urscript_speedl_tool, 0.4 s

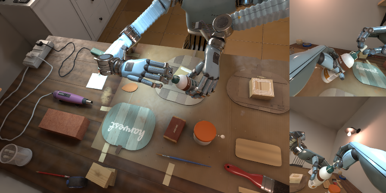R -6 517 373, 77 64 -7, 53 -69 -48, 8, tips 17 74 126, 25 97 126, 7 99 127, -11 93 122, -28 96 106. L 78 598 376, -71 70 -2, -3 0 100, 57, tips 16 -51 129, 24 -123 128, 6 -124 127, -11 -124 122, -27 -121 106. Camera 774, -14 86 49, 99 16 0

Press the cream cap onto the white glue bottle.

speedl(in_tool([0.001, -0.006, 0.048, -0.02, 0.00, 0.00]), a=5) # right
rq_move(255) # right
set_thumb([0.000, 0.000, 0.000]) # right
set_index([0.000, 0.000, 0.000]) # right
set_middle([0.000, 0.000, 0.000]) # right
set_ring([0.000, 0.000, 0.000]) # right
set_little([0.000, 0.000, 0.000]) # right
speedl(in_tool([0.000, 0.000, 0.000, 0.00, 0.00, 0.00]), a=5) # left
rq_move(156) # left
set_thumb([0.000, 0.000, 0.000]) # left
set_index([0.000, 0.000, 0.000]) # left
set_middle([0.000, 0.000, 0.000]) # left
set_ring([0.000, 0.000, 0.000]) # left
set_little([0.000, 0.000, 0.000]) # left
